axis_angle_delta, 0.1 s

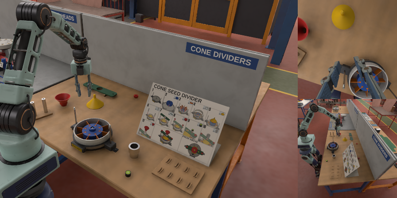R 512 201 1035, 0 -1 -100, 60 -80 1, 42. Base. Camera -275 -724 1714, 72 46 -52, 56 -83 5

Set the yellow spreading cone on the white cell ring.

position: 5.0 2.6 -1.1; rotation: 0.03 -0.19 -0.98 2.5
base: 0.0 0.0 0.0
